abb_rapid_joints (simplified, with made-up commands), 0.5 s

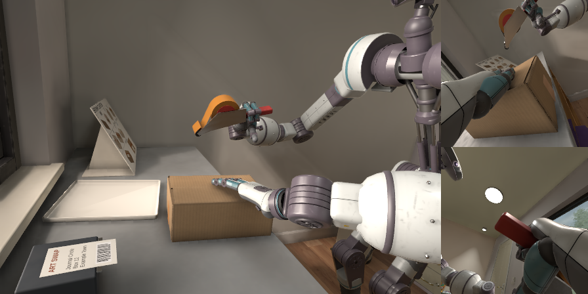R joints 23 47 -8 110 162 -58 -83, 535 -192 1039, 6 98 -18, 25 16 95, 30, tips 3 -3 151, 29 46 83, 8 48 79. L joints 68 49 -64 97 110 -33 -58, 693 78 817, 14 -41 -90, -29 85 -44, 34, tips 67 -129 92, 38 -177 119, 7 -189 126. Torso joints 468. Base. Camera 972 653 1177, -32 -91 -25, -95 32 7
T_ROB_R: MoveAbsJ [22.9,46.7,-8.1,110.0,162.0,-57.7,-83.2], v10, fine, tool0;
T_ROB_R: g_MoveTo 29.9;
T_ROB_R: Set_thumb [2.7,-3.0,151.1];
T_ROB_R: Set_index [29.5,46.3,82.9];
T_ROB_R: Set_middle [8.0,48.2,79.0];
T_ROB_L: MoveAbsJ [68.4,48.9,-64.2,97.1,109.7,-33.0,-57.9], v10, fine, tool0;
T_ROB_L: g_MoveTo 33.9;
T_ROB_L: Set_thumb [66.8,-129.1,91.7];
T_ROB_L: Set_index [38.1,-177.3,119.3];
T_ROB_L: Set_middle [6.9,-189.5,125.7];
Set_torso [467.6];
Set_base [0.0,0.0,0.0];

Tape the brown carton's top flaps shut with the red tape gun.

T_ROB_R: MoveAbsJ [21.5,23.9,-2.3,116.6,153.0,-49.8,-72.3], v200, fine, tool0;
T_ROB_R: g_MoveTo 31.6;
T_ROB_R: Set_thumb [3.2,-3.7,150.9];
T_ROB_R: Set_index [28.7,47.7,79.0];
T_ROB_R: Set_middle [7.7,50.5,78.4];
T_ROB_L: MoveAbsJ [70.0,48.9,-66.3,96.9,106.7,-33.2,-54.8], v20, fine, tool0;
T_ROB_L: g_MoveTo 18.6;
T_ROB_L: Set_thumb [67.2,-128.7,92.7];
T_ROB_L: Set_index [36.8,-174.6,122.4];
T_ROB_L: Set_middle [4.8,-180.7,134.6];
Set_torso [466.8];
Set_base [-0.1,0.0,0.0];
